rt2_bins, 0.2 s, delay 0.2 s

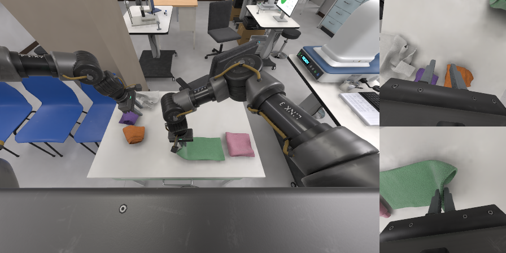R 398 32 856, 0 -8 -100, -1 100 -8, 8. L 548 260 952, 15 -26 -95, -99 -7 -14, 35. Base. Camera 119 0 1471, 53 0 -85, 0 -100 0

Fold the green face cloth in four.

0 128 115 137 139 127 130 238 128 128 128 128 128 128 174 128 128 128
